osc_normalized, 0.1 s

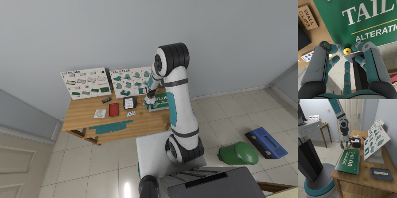R 494 59 894, 0 0 -100, -95 -30 0, 46, tips 0 -31 147, 30 -10 147, 19 25 147, -18 25 147, -29 -10 147. Base. Head -11 55. Camera 13 173 1713, 56 -11 -82, -20 -98 0

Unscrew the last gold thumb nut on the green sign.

[-0.002, 0.001, -0.018, 0.000, 0.000, 0.000, 0.48, 0.000, 0.026, 0.000, -0.027, 0.004, 0.000, -0.012, -0.022, 0.000, 0.012, -0.018, 0.000, 0.026, 0.012, 0.000, 0.000, 0.000, 0.000, 0.000, 0.000]
